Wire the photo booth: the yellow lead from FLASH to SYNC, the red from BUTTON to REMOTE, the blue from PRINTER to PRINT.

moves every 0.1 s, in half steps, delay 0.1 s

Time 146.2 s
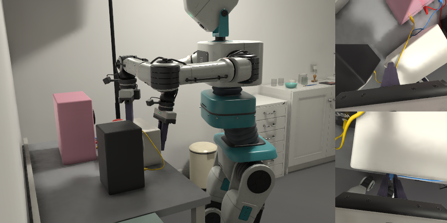C514 R488624584482598492457500590016e477550661 L460594557500600500508500600000e496532491

hold
hold
R502498502500500498515
R500498500500500498511
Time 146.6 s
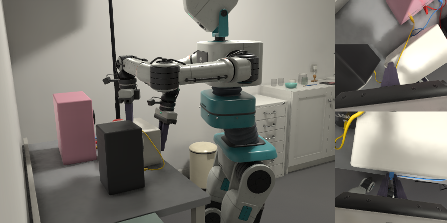C514 R488624584481598491457500590016e477550661 L460594557500600500508500600000e496532491

hold
R500496502 L500516498
R502478502 L500502500
R504458501 L500484500
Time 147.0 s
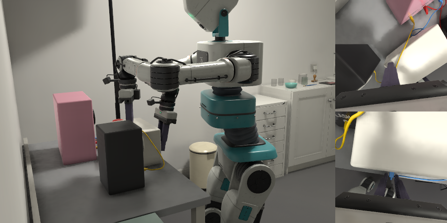C514 R488623584481598491457500590027e477550661 L460594557500600500508500600000e496532491

R505436503 L504452497
R505418507 L509426495
R503404508 L516418487
R501396508 L522418482
